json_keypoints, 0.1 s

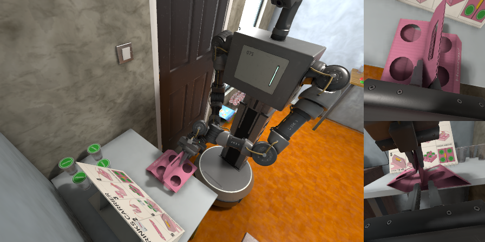R 464 -83 785, 99 13 7, 12 -99 8, 18. L 548 -58 825, 64 4 -77, 13 -99 5, 9. Base. Camera 911 279 1581, -53 -50 -69, -73 68 6
{"right": {"points": [345.2, -98.1, 776.7, 461.6, -63.9, 783.0, 466.3, -101.5, 786.2]}, "left": {"points": [470.7, -63.2, 917.4, 549.4, -72.6, 826.1, 545.6, -43.7, 824.6]}, "base": [0.0, 0.0, 0.000]}

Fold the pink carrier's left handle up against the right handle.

{"right": {"points": [346.5, -140.2, 776.6, 462.8, -105.5, 781.0, 467.4, -142.6, 787.9]}, "left": {"points": [470.7, -63.3, 916.4, 549.7, -74.8, 825.2, 545.4, -41.3, 823.5]}}
